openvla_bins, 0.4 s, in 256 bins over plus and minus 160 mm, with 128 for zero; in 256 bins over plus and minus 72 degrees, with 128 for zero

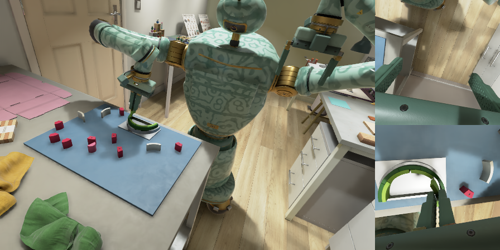R -205 -70 724, -33 77 55, -92 -40 1, 6. L 331 -145 559, -15 82 55, 93 30 -20, 110. Base. Camera 1218, 15 -82 -55

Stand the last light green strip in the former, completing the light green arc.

127 126 132 129 126 127 9 128 128 128 128 128 128 255 128 128 128
